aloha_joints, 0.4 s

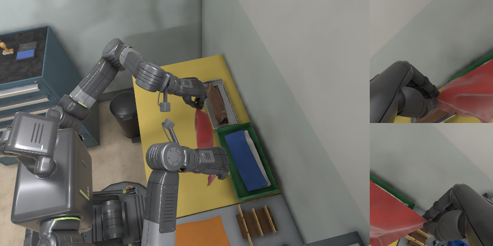R joints 124 34 -81 99 -108 91 -115, 543 -111 342, 17 -1 -99, 98 -2 17, 0, tips 14 40 124, 23 48 125, 4 47 125, -13 46 122, -28 49 109. L joints 120 34 -77 99 71 -91 61, 548 116 343, 17 0 -98, -98 2 -17, 0, tips 12 -41 124, 22 -52 126, 4 -48 125, -12 -47 122, -28 -49 109. Torso joints 210. Base. Camera 431 -357 1037, 7 51 -86, 97 -23 -6
[2.099, 0.598, -1.344, 1.724, 1.234, -1.594, 1.070, 0.00, 0.012, -0.041, 0.124, 0.022, -0.052, 0.126, 0.004, -0.048, 0.125, -0.012, -0.047, 0.122, -0.028, -0.049, 0.109, 2.157, 0.586, -1.415, 1.734, -1.880, 1.587, -2.004, 0.00, 0.014, 0.040, 0.124, 0.023, 0.048, 0.125, 0.004, 0.047, 0.125, -0.013, 0.046, 0.122, -0.028, 0.049, 0.109, 0.210, 0.000, 0.000, 0.000]

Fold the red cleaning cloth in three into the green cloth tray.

[2.094, 0.597, -1.346, 1.720, 1.229, -1.589, 1.068, 0.00, 0.016, -0.057, 0.118, 0.020, -0.039, 0.122, 0.004, -0.046, 0.123, -0.012, -0.047, 0.122, -0.027, -0.049, 0.109, 2.152, 0.587, -1.418, 1.729, -1.884, 1.581, -2.009, 0.00, 0.016, 0.056, 0.119, 0.020, 0.038, 0.121, 0.004, 0.044, 0.124, -0.013, 0.046, 0.122, -0.028, 0.049, 0.109, 0.210, 0.000, 0.000, 0.000]
